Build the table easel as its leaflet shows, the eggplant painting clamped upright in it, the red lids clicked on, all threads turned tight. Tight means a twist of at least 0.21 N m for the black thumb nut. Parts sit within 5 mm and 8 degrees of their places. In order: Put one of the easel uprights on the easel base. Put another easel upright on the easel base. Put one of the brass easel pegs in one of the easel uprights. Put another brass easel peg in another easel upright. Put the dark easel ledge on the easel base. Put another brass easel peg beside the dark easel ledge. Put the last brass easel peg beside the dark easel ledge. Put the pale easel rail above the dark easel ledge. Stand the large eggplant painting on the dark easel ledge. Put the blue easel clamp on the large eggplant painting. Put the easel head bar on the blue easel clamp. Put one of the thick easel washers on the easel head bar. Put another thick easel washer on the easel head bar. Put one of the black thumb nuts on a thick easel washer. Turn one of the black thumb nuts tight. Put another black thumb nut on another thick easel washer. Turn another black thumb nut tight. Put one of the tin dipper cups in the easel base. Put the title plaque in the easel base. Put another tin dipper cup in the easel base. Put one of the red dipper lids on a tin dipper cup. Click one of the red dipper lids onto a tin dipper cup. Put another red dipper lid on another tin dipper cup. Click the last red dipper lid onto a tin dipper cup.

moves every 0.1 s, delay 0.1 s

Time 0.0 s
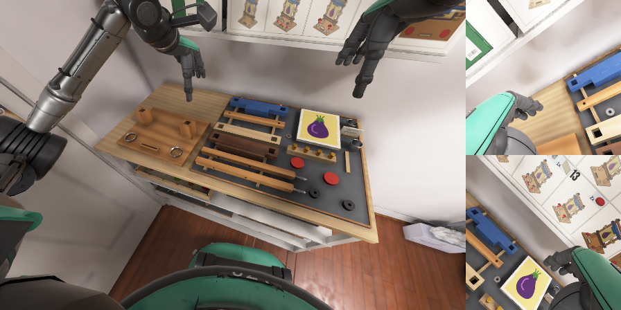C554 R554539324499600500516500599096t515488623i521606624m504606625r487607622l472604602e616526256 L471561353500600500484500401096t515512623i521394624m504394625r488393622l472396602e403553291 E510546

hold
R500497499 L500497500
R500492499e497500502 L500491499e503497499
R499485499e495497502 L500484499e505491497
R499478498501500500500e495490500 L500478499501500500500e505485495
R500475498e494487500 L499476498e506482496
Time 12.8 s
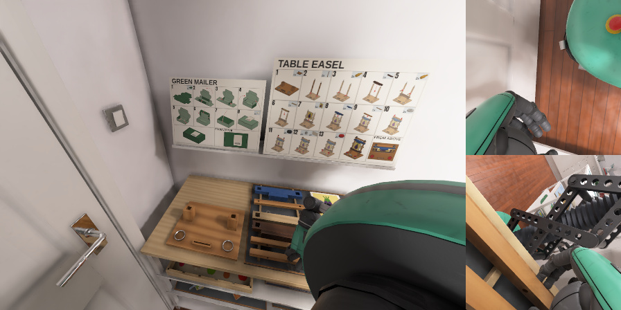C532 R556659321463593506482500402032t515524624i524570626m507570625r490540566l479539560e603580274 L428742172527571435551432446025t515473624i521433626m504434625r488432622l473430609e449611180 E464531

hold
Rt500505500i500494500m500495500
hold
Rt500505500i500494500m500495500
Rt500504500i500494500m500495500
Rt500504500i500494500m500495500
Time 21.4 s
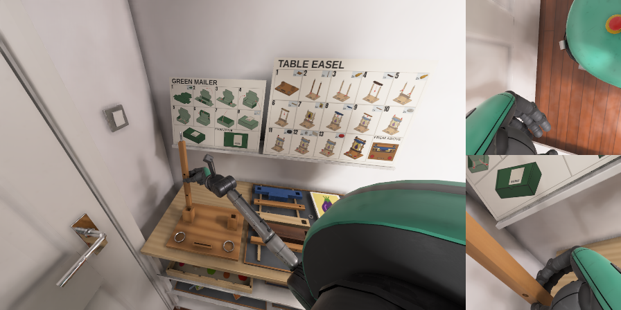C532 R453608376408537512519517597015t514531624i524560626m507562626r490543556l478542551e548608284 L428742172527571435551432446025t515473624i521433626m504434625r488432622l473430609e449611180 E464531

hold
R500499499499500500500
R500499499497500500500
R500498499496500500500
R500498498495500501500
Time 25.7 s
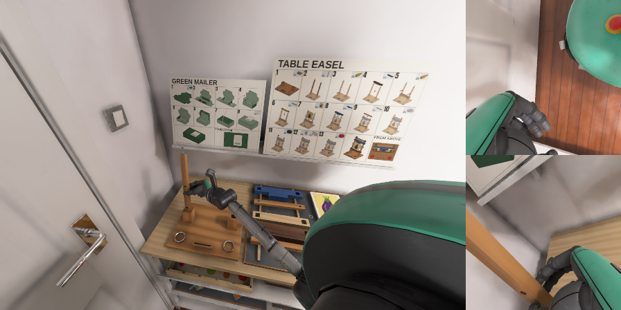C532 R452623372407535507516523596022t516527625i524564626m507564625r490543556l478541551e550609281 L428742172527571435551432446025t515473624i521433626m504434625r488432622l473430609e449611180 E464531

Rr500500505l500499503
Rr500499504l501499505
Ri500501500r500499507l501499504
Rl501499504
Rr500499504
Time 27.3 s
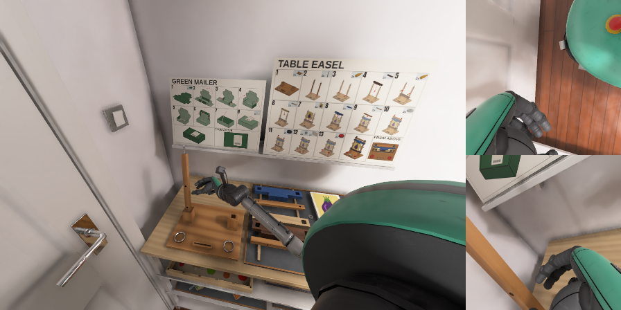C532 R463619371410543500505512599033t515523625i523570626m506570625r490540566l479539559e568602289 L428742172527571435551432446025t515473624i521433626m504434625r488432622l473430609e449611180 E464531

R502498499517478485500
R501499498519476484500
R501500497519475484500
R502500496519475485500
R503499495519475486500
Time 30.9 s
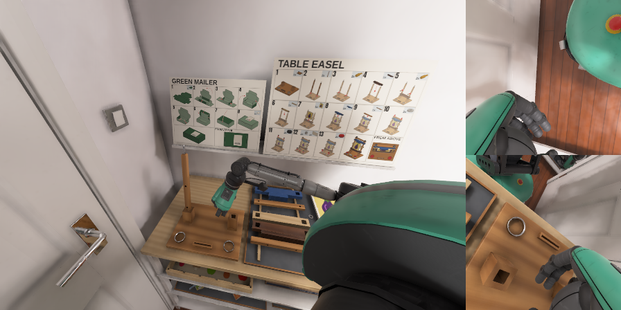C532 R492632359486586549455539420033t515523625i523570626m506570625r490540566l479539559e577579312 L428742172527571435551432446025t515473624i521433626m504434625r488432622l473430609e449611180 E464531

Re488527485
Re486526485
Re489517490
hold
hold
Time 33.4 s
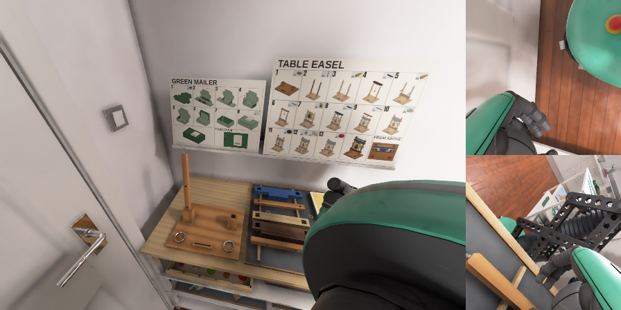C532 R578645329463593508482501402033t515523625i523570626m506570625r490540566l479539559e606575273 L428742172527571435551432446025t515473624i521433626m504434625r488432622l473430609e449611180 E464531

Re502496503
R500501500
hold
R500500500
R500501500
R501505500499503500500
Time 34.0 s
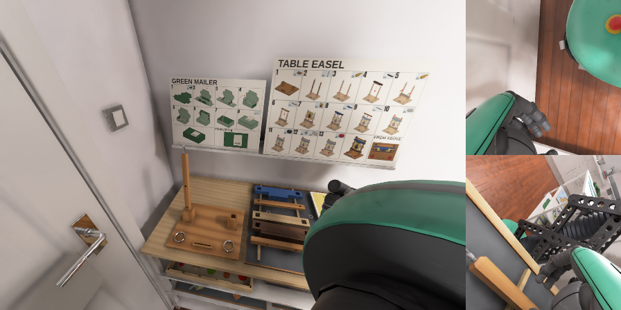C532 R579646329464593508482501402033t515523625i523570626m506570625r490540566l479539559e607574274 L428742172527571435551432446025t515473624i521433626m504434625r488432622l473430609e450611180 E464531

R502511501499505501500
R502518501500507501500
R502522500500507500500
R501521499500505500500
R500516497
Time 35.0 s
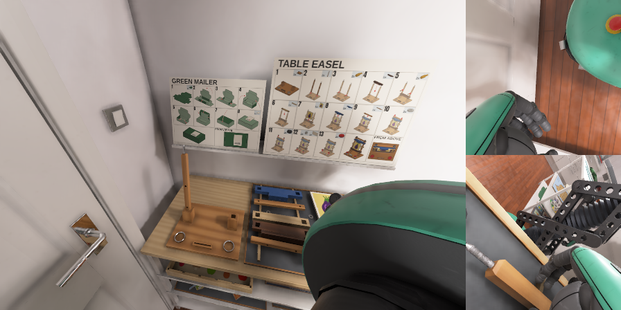C532 R579658324464593511471500404033t515523625i523570626m506570625r490540566l479539559e605578269 L428742172527571435551432446025t515473624i521433626m504434625r488432622l473430609e450611180 E464531

R497499488
R498500490
R499500494
R500500497
hold
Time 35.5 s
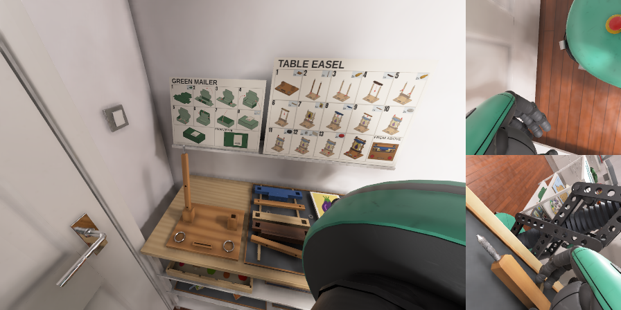C532 R578658319464593511471500404033t515523625i523570626m506570625r490540566l479539559e606578265 L428742172527571435551432446025t515473624i521433626m504434625r488432622l473430609e450611180 E464531

hold
R498499502499501500500
R495498504500502500500
R492497507500503500500
R488497509500503500500
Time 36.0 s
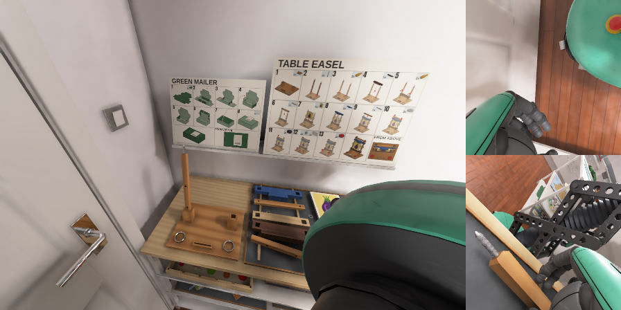C532 R576658321464593511469500405033t515523625i523570626m506570625r490540566l479539559e605579266 L428742172527571435551432446025t515473624i521433626m504434625r488432622l473430609e450611180 E464531

R483497510500503500500
R479498510
R477500510500501500500
R477501510
R480502508e496503510
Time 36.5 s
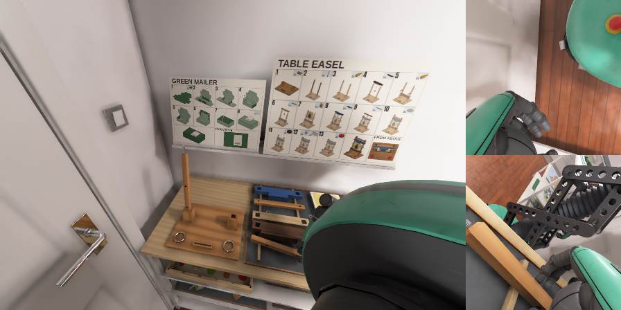C532 R565657326465593512466499406033t515523625i523570626m506570625r490540566l479539559e602582271 L428742172527571435551432446025t515473624i521433626m504434625r488432622l473430609e450611180 E464531

R483502506
R487502504
R489502504
R493502503
R495501502
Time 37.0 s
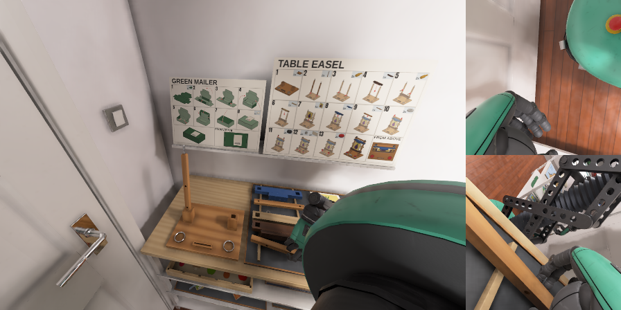C532 R558658329465593512466499406032t515523625i523570626m506570625r490540566l479539559e601583274 L428742172527571435551432446025t515473624i521433626m504434625r488432622l473430609e450611180 E464531

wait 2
R500500500
hold
Rt500504500i500497500m500497500
Rt500506500i500494500m500495500
Rt500506500m500495500
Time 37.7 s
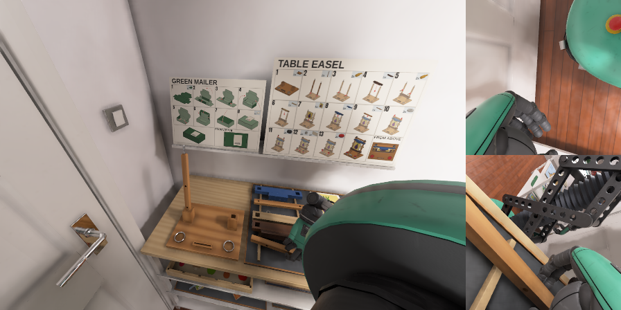C532 R557659329465593512466499406029t515525625i523568626m506569625r490540566l479539559e600583274 L428742172527571435551432446025t515473624i521433626m504434625r488432622l473430609e450611180 E464531

Rt500506500i500494500m500495500
Rt500505500i500494500m500495500
Rt500505500i500494500m500495500
Rt500502499i500498499m500499499
Rt500508497i499496498m500498498
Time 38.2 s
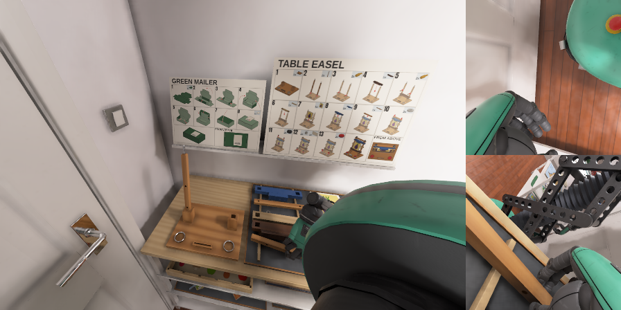C532 R557659329465593512466499406017t515530625i524562626m506562626r490540566l479539559e600583274 L428742172527571435551432446025t515473624i521433626m504434625r488432622l473430609e450611180 E464531

Rt501514496i499494498m500496498r500500497l500500498
Rt501517495i499492498m500494498l501500497
Rr500500497
Rt502515495m500493497r500500497l501501497
hold
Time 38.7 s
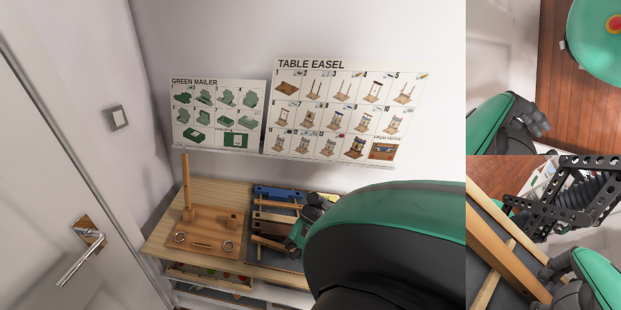C532 R557659329465593512466499406016t515532624i524562626m506563625r490540562l479539556e600583274 L428742172527571435551432446025t515473624i521433626m504434625r488432622l473430609e450611180 E464531

Ri498492497r500500497l500500498
Rr500501497l500500498
hold
R500497500
R500494500r500501498l500501498
R499488500500501500500
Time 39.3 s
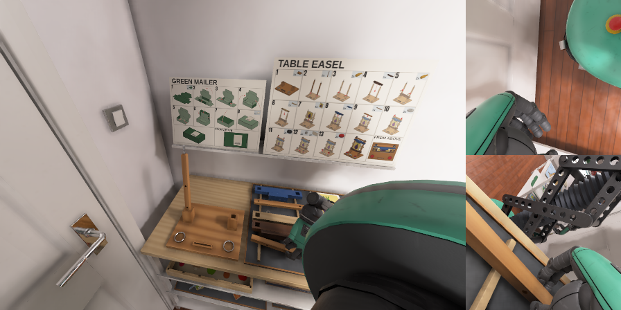C532 R557658329465593512466499406015t515532624i523562626m507562625r490541558l479540553e601583274 L428742172527571435551432446025t515473624i521433626m504434625r488432622l473430609e450611180 E464531

R497483499499502500500
R492479498496506500500r499501499l500501499
R486476498493510500500
R479476498489515500500
R472476498486520501500
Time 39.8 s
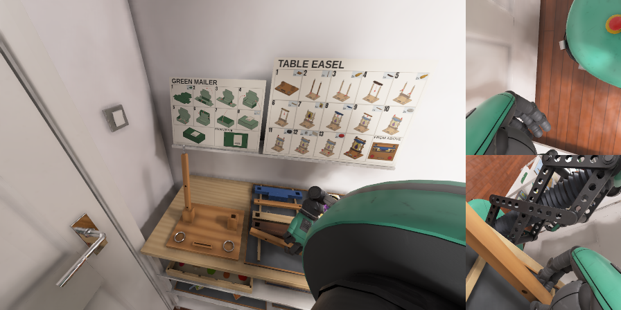C532 R553648328466594509455492411015t515532624i523562626m507562625r490542556l478542551e601583273 L428742172527571435551432446025t515473624i521433626m504434625r488432622l473430609e449611180 E464531

R467477500483524501500
R466477503481526501500e493508500
R466476506480527501500e493508501
R468476510480528502500e493508500
R470476513480528502500
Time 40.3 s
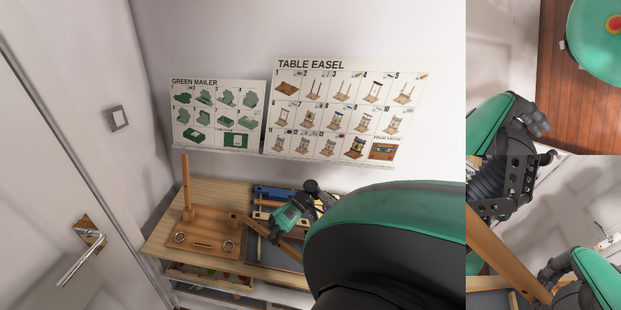C532 R535635329465593493422467447015t515532624i523562626m507562625r490542556l478542551e598587273 L428742172527571435551432446025t515473624i521433626m504434625r488432622l473430609e449611180 E464531

R472476515480527502500
R474476518480527502500
R475476520480527502500
R477477521480527503500
R479478522479527504500
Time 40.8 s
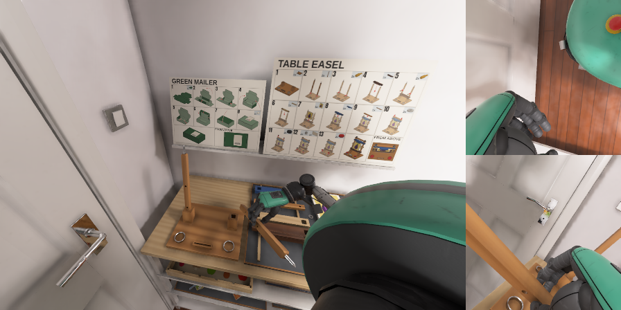C532 R520622338454586477411454506015t515532624i523562625m507562625r490542556l478542551e594591274 L428742172527571435551432446025t515473624i521433626m504434625r488432622l473430609e449611180 E464531

R481478523479527504500e499501501
R483480523479526504500e501499501
R485482523480526505500
R486483523480527505500
R488485522480527506500
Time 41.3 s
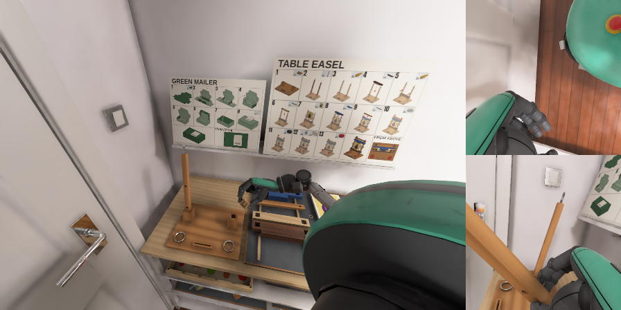C532 R510610350435571473432462563015t515532624i523562625m507562625r490542556l478542551e593591274 L428742172527571435551432446025t515473624i521433626m504434625r488432622l473430609e449611180 E464531

R490488520480526507500
R492491518480526508500e507493497
R494493516480527508500e510490498
R495496513480527508500e509492496
R496498511481526509500
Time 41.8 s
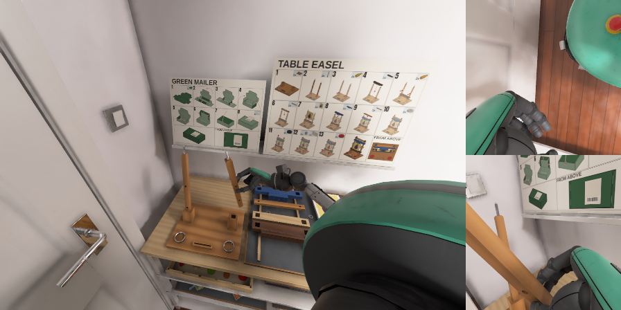C532 R505604361416552485476488596015t515532624i523562625m507562625r490542556l478542551e597588273 L428742172527571435551432446025t515473624i521433626m504434625r488432622l473430609e449611180 E464531

R498501508483524509500
R498505505485521508500
R499507503489516506500
R500509501492512504500
R500508500495507502500t503514496m499493498r500501500
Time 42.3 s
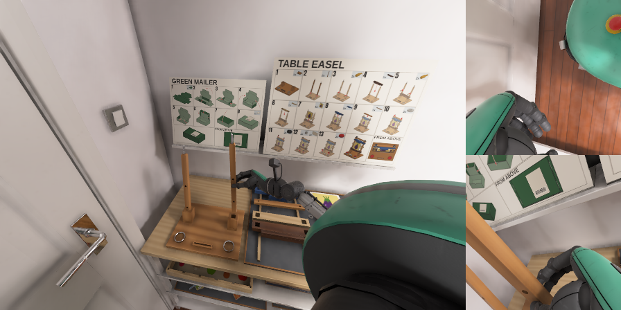C532 R503606365408538506513514598015t515532624i523562625m507562625r490542556l478542551e589596265 L428742172527571435551432446025t515473624i521433626m504434625r488432622l473430609e450611180 E464531

R500505499
R500503500
R500501500500500500500
hold
hold
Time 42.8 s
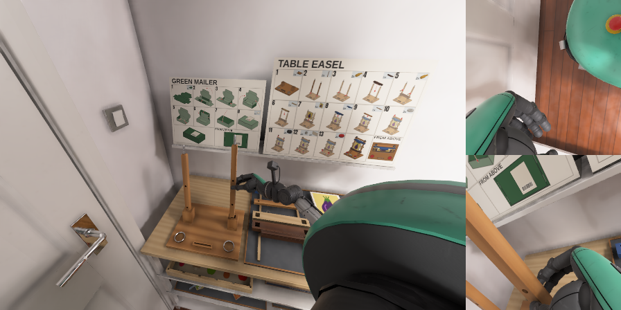C532 R503608365408537509517517597015t516532624i523562625m506562625r490543556l478542551e588597264 L428742172527571435551432446025t515473624i521433626m504434625r488432622l473430609e449611180 E464531

R501500500
R502501501
R502502503
R503503504
R502503503
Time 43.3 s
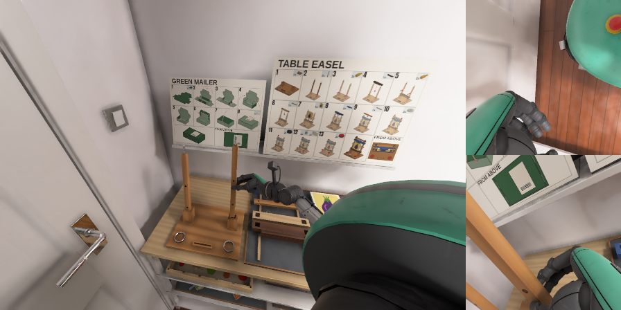C532 R504609366408537509517517597015t516532624i523562625m506562625r490543556l478542551e588597265 L428742172527571435551432446025t515473624i521433626m504434625r488432622l473430609e449611180 E464531

R502504501
R501505500
R500505499t501515496i500492498
R499504499
hold
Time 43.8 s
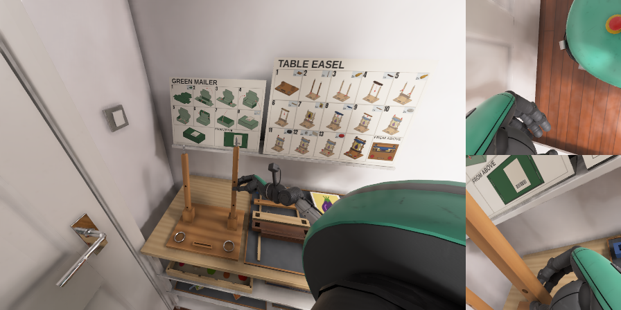C532 R505611366408537509517517597015t516532625i524562626m506562625r490543556l478542551e588597265 L428742172527571435551432446025t515473624i521433626m504434625r488432622l473430609e449611180 E464531

R500501500
hold
hold
hold
R500498500
R500496500
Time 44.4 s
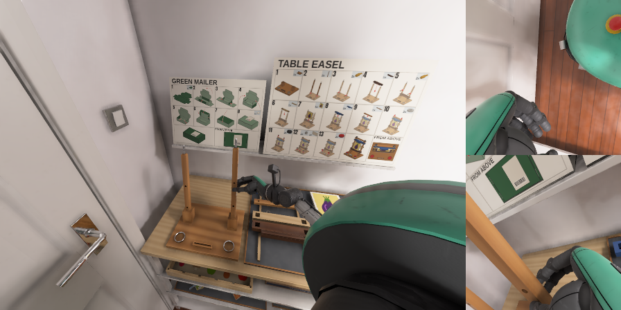C532 R504612366408537509517517597015t516532625i525562626m506562625r490543556l478542551e588597265 L428742172527571435551432446025t515473624i521433626m504434625r488432622l473430609e449611180 E464531

R500493501
R500491501
R500490501
R501490502
R501492501
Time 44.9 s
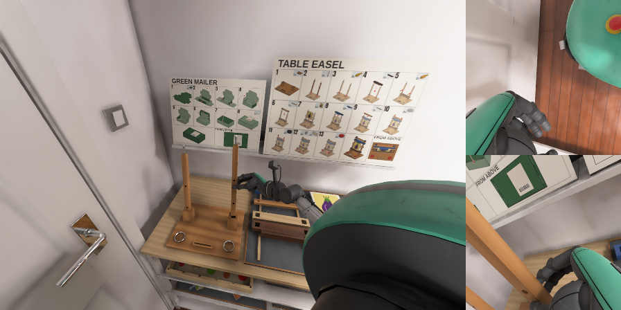C532 R505607367408537509517517597015t515532625i525562626m506562625r490543556l478542551e589597266 L428742172527571435551432446025t515473624i521433626m504434625r488432622l473430609e450611180 E464531

R500495500
hold
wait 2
R500500500
R500502500500501500500
R499504499
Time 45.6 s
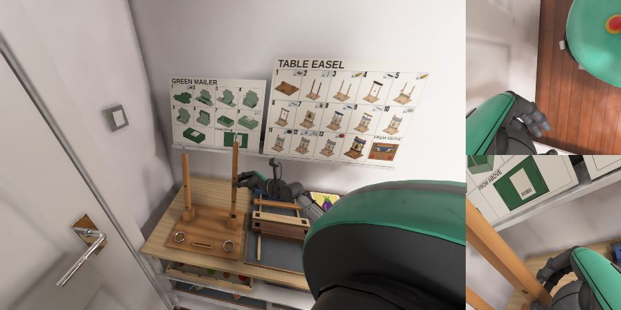C532 R505606367408537509517517597015t515532625i525562626m506562625r490543556l478542551e588597266 L428742172527571435551432446025t515473624i521433626m504434625r488432622l473430609e449611180 E464531

R499505498500501500500
R499506498500501500500
R500506498500501500500
R500506499500501500500
R500506499
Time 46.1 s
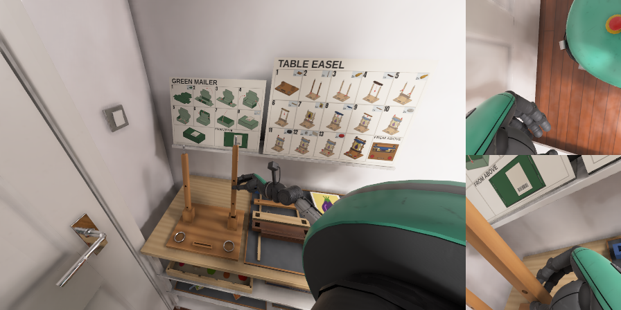C532 R504610366408537511519517597015t515532625i525562626m506562625r490543556l478542551e587598264 L428742172527571435551432446025t515473624i521433626m504434625r488432622l473430609e450611180 E464531

R500504499
R500503499
hold
hold
R500501500
R500499500
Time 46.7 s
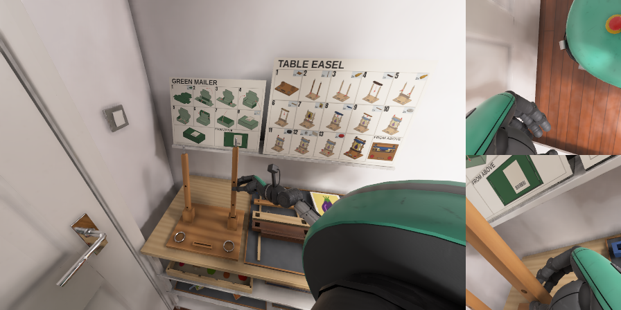C532 R504611366408537512519517597015t516532625i525562626m506562625r490543556l478542551e587598263 L428742172527571435551432446025t515473624i521433626m504434625r488432622l473430609e449611180 E464531

R500496501
R500493501
R500493501500500501500
R500495501
R500497501
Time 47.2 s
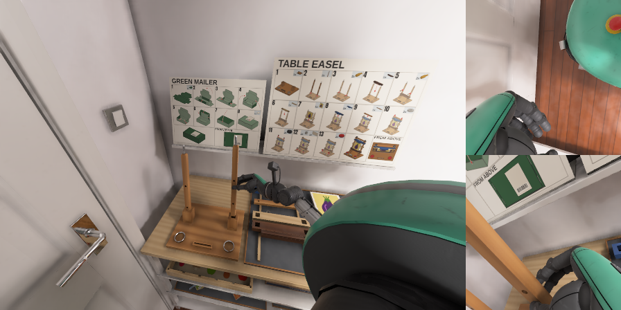C532 R504609366408537511519517597015t516532625i525562626m506562625r490543556l478542551e587598264 L428742172527571435551432446025t515473624i521433626m504434625r488432622l473430609e450611180 E464531

R500498500
hold
hold
R500501499
R500502498
R501503497
